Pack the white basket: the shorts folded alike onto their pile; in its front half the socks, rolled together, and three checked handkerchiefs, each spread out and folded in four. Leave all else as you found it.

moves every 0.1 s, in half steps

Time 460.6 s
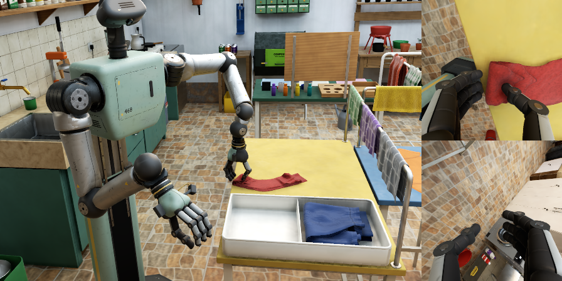C522 R485657477554574461560433456040t500470645i523528647m500528647r477528647e397665541 L522706661497600502590503456035t500527645i523475647m500475647r477475647e513587717

L479500496501496502500
L481500495
L479502496500498500500
L479500496500498500500
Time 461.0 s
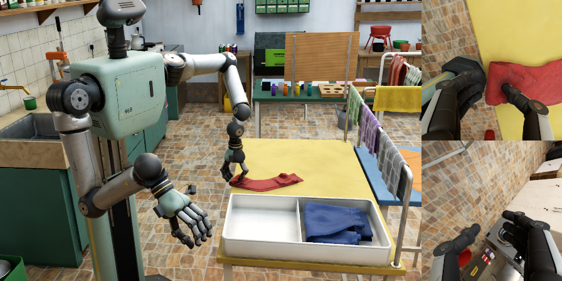C522 R485657477554574461560433456040t500470645i523528647m500528647r477528647e397665541 L519707660497600502591503458035t500527645i523475647m500475647r477475647e513588717

L479500496501496502500
L481502495
L481500495500498500500t500499501
L479500496500498500500
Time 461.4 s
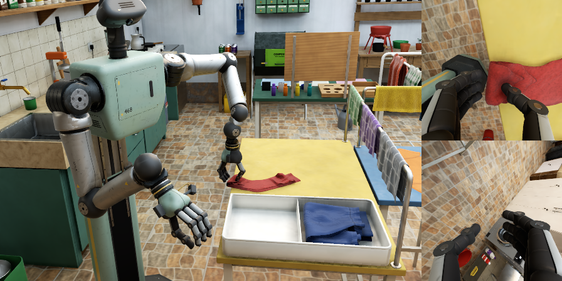C522 R485657477554574461560433456040t500470645i523528647m500528647r477528647e397665541 L515706659497600502592503460034t500527645i523475647m500475647r477475647e513588717

L479500496501496502500
L478502495
L485502497
hold
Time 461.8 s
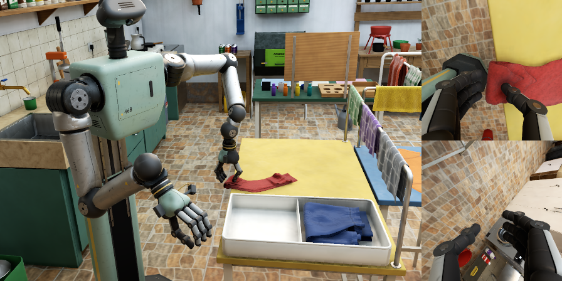C522 R485657477554574461560433456040t500470645i523528647m500528647r477528647e397665541 L512706658497600502592504461034t500526645i523475647m500475647r477475647e514588716

hold
L497498500499500498500
L496492501497498493500t500501500
L493488501493496485500t500501500
L493490501490496478500
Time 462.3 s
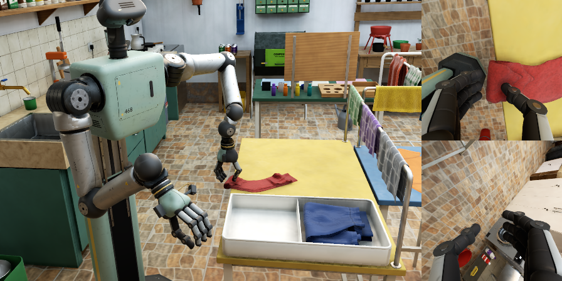C522 R485657477554575461560433456040t500470645i523528647m500528647r477528647e397665541 L512705658503600499593497463034t500526645i523475647m500475647r477475647e511587719

L493496501488498476500
L494500499489498473500
L497504500490498472500
L497504500490498472500
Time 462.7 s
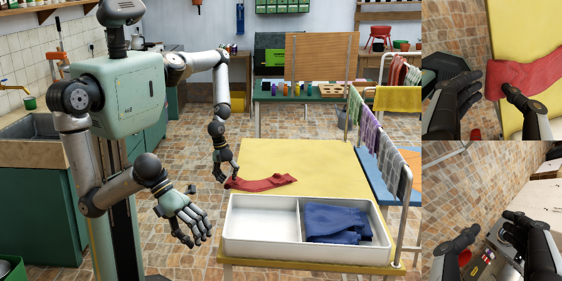C522 R485657477554574461560433456040t500470645i523528647m500528647r477528647e397665541 L512706658522597492591476465035t500527645i523475647m500475647r477475647e505584724

L497504500490498475500
L497506500490498475500
L499506498490498475500
L500506500490498475500
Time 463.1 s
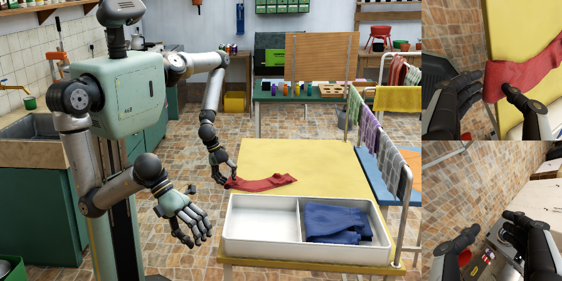C522 R485657477554574461560433456040t500470645i523528647m500528647r477528647e397665541 L512707658540591485585458469035t500527645i523475647m500475647r477475647e506588723

L504506499492500473500
L506508498490498472500e518582468
L509508495490498472500e503586472
L506508495493498475500e497576477
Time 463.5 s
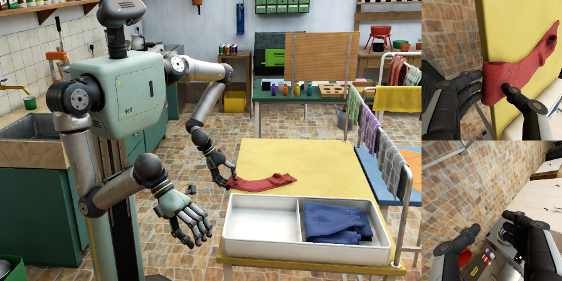C522 R485657477554575461560433456040t500470645i523528647m500528647r477528647e397665541 L513709658554582481577443473035t500527645i523475647m500475647r477475647e509603717

L506508495494498479500e494562479
L502510496494498487500e492544486
L499512498497498493500e492528493
L499512498e495518497
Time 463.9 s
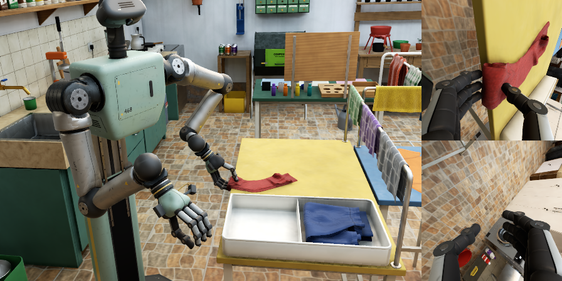C522 R485657477554574461560433456040t500470645i523528647m500528647r477528647e397665541 L515711657564573478570432477035t500527645i523475647m500475647r477475647e507613714

hold
hold
hold
L494500502t500499499
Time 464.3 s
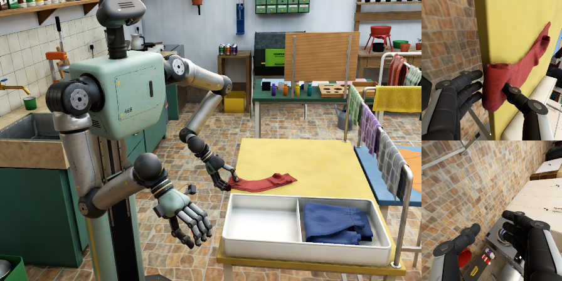C522 R485657477554574461560433456040t500470645i523528647m500528647r477528647e397665541 L515712657565573478569432477035t500527645i523475647m500475647r477475647e507614713

L491500502
L490498503e491500508
L490498503e488500510
L490498503e491500508
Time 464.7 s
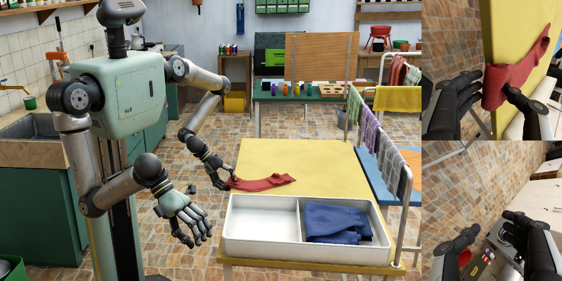C522 R485657477554574461560433456040t500470645i523528647m500528647r477528647e397665541 L513712658565573478569432477035t500527645i523475647m500475647r477475647e505614715

L488498502500502500500e491502505
L488498502e494502505
L491498502e494502505
L496498501t500498500e495500504
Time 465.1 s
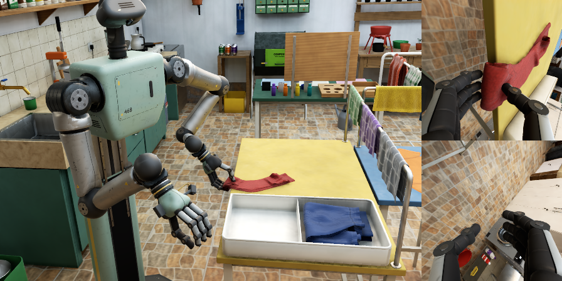C522 R485657477554575461560433456040t500470645i523528647m500528647r477528647e397665541 L511712658564573478569432477035t500527645i523475647m500475647r477475647e504615716

hold
hold
hold
L497498500500500497500t500497500i500503500m500504500r500503500
L499498498499500493500t500495500i500505500m500505500r500505500
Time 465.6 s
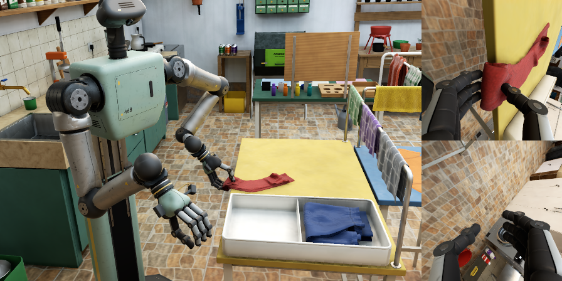C522 R485657477554574461560433456040t500470645i523528647m500528647r477528647e397665541 L512712658566572478568431476032t500526645i523476647m500476647r477476647e503615716

L499498498498500491500m500505500e484518503
L499498498495500491500t500495500i500505500m500505500r500505500
L499498498495500491500t500495500i500505500m500505500r500505500e476514509
L500498497498500491500t500495500i500505500m500505500r500505500e470510514
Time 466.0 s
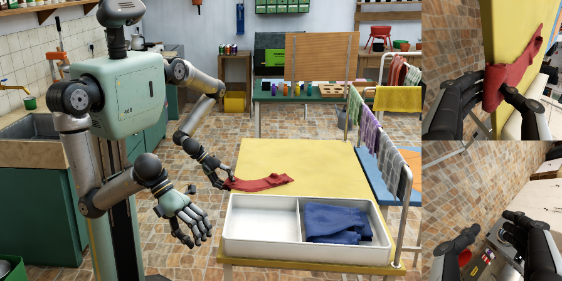C522 R485657477554574461560433456040t500470645i523528647m500528647r477528647e397665541 L512712658570567476563426478022t500522645i523482647m500482647r477482647e499619717

L499496498499500493500t500495500i500505500m500505500r500505500e473508511
L499496498498500494500t500494500i500505500m500505500r500505500e482506509
L500496500t500494500i500505500m500505500r500505500e488502507
L500494500t500494500i500505500m500506500r500505500e492496506
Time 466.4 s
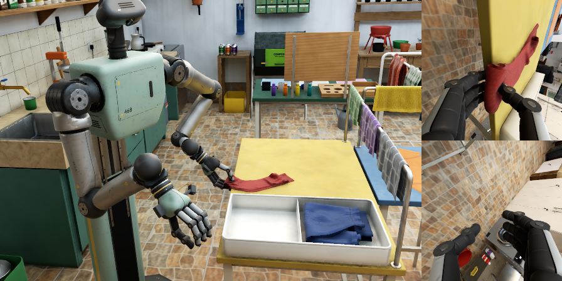C522 R485657477554575461560433456040t500470645i523528647m500528647r477528647e397665541 L512711658572564475561423479014t500518646i523486647m500487647r477487647e495620719

L500492500t500493500i500505500m500506500r500505500e495492507
L498492501t500493499i500505500m500506499r500505500e497494505
L499492498t500492499i500506500m500507499r500506500e497494505
L499492498501500502500t500497499i500506500m500507499r500506500e498492507
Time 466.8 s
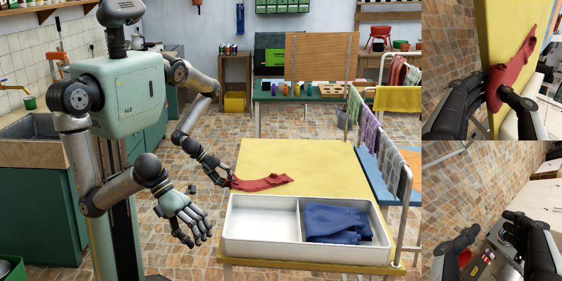C522 R485657477554574461560433456040t500470645i523528647m500528647r477528647e397665541 L513709658572565476561424479008t500515646i523491648m500490648r477492647e494618720

L499490498501500504500i500501499m500503499r500506499e501486507
L499490498502500506500r500507499e503482507
L500492500503500507500t500492497i500504498m500505498r500503499e505480506
L497494500503500507500t500489496i500506498m500507497r500503498e505482506
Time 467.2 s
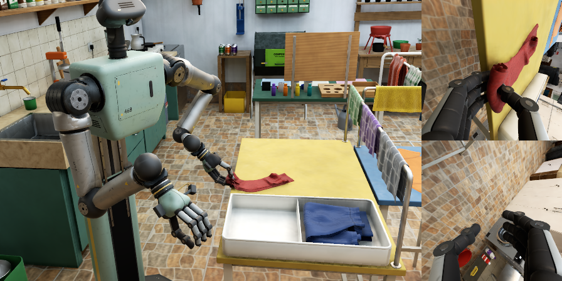C522 R485657477554574461560433456040t500470645i523528647m500528647r477528647e397665541 L513708658569568477565427478008t500516647i523492647m500490648r477496647e494615722

Lt500488496
Lt500488495i500505498m500508497r500503498
Lt500488495r500504498
Li500504499
Lt500488495
Lm500509497
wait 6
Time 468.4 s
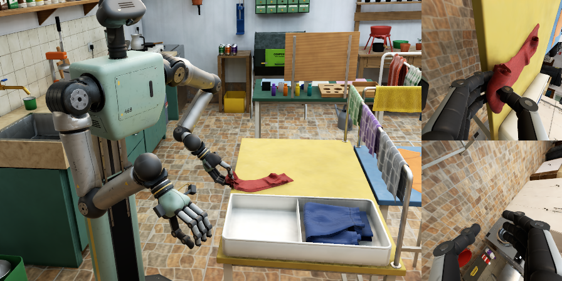C522 R485657477554574461560433456040t500470645i523528647m500528647r477528647e397665541 L513708658568570477566428478007t500514646i523495646m500490648r477496646e495614722

L502488499504500512500
L506478498508500522500
L507474497508502527500
L508474494507502528500
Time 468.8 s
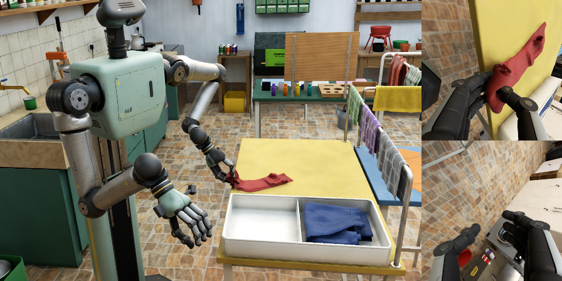C522 R485657477554574461560433456040t500470645i523528647m500528647r477528647e397665541 L514704657556581481576441474007t500514646i523495646m500489648r477496646e501602723

L506476495508502527500t500488495
L505480496507502525500
L505482496507500525500i500504498
L505484496508500522500
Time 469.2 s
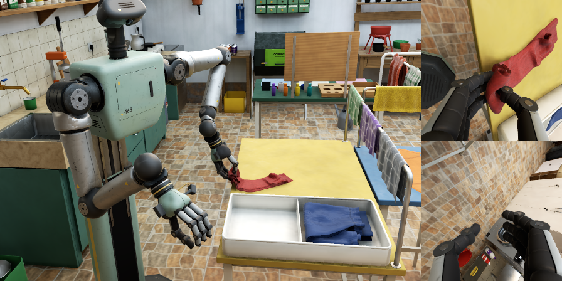C522 R485657477554574461560433456040t500470645i523528647m500528647r477528647e397665541 L516700656540590485585457470007t500514646i523495646m500489648r477496646e507582722

L507486497508500522500
L509488498509500524500
L512486498510500525500
L513486497510500528500
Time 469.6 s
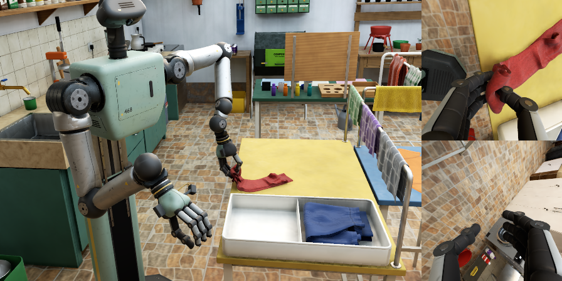C522 R485657477554574461560433456040t500470645i523528647m500528647r477528647e397665541 L517698655526596490590472468007t500513646i523496646m500489648r477496646e508577721

L515486496511500530500
L515488496513500528500
L516490495511500527500
L515494493510500528500
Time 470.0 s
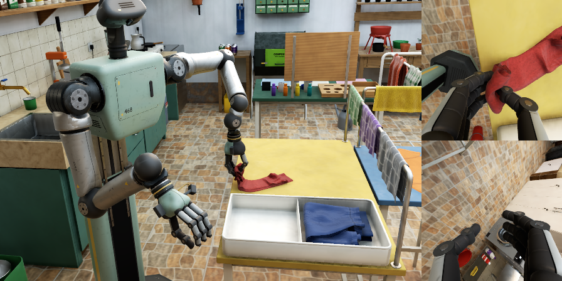C522 R485657477554574461560433456040t500470645i523528647m500528647r477528647e397665541 L522695655503600498594496467007t500513645i523496646m500489649r477496646e510585720

L515496493510500528500
L515496493511500527500
L515498493511500527500
L512500493509500524500e527538463
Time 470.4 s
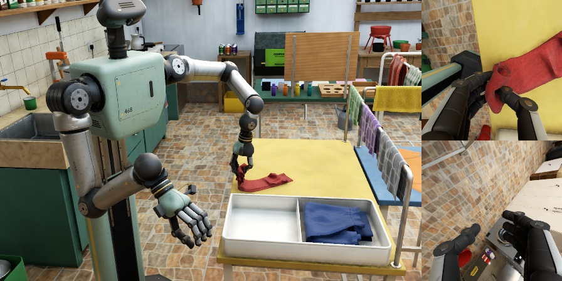C522 R485657477554574461560433456040t500470645i523528647m500528647r477528647e397665541 L525695653482598505593519468007t500513645i523496646m500489649r477496646e514598714

L512500493507500518500e532508464
L512498496507500515500e534492465
L512500496505500516500e536488461
L516500495507500518500e541484452
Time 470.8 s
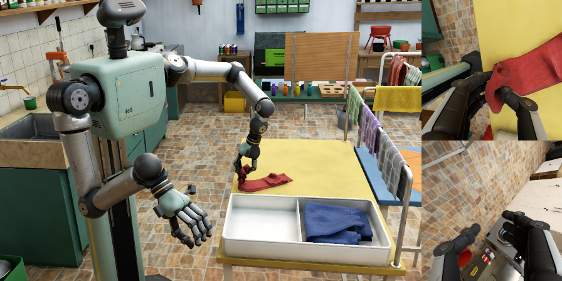C522 R485657477554574461560433456040t500470645i523528647m500528647r477528647e397665541 L528695652469595510589532469007t500513645i523496646m500488649r477496646e521597706

L516500495508500519500e541484446
L518502493509500521500e544484437
L516502495510498525500e547484424
L513502494510498525500e543486419
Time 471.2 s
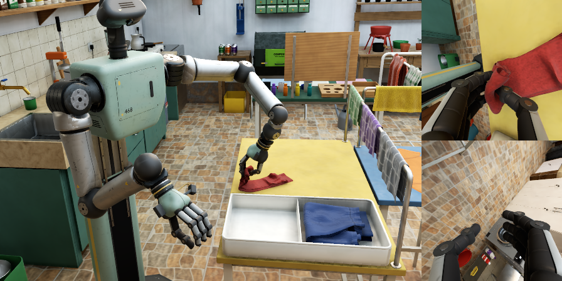C522 R485657477554574461560433456040t500470645i523528647m500528647r477528647e397665541 L532696651453587516582550472007t500512645i523496646m500488649r477496646e531594692

L509504498510500525500e538492416
L503508500508500527500e532500413
L498514501508498527500e527508406
L494522502510498525500e518526404
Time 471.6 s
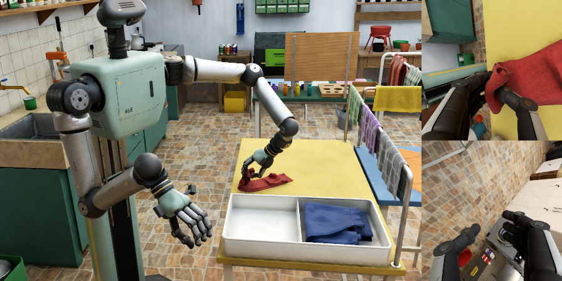C522 R485657477554574461560433456040t500470645i523528647m500528647r477528647e397665541 L533698651438576520572565476007t500512645i523496646m500488649r477496646e538593674

L490526503510498525500e511538396
L490518500e506528428
L496506498501500504500e500512472
hold
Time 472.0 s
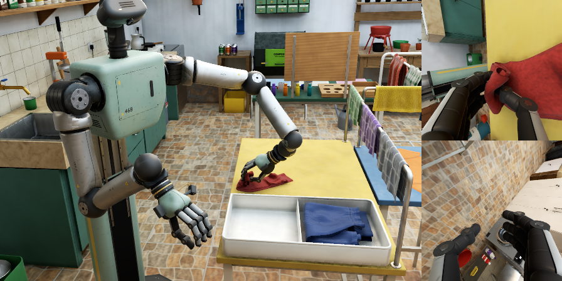C522 R485658477554575461560433456040t500470645i523528647m500528647r477528647e397665542 L531702651429567522564574480006t500512645i523496646m500488649r477496646e539598660

hold
hold
hold
hold
L494496499
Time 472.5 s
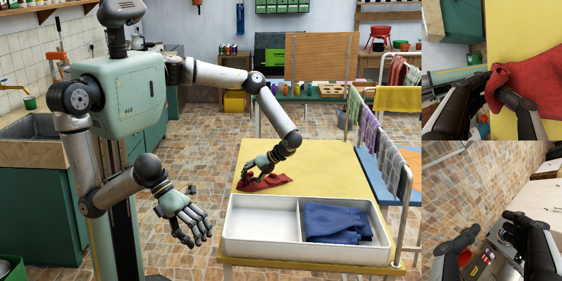C522 R485657477554575461560433456040t500470645i523528647m500528647r477528647e397665541 L531702651429567522564574480006t500512645i523496646m500488649r477496646e539598660

hold
hold
hold
hold
L496500501498500491500
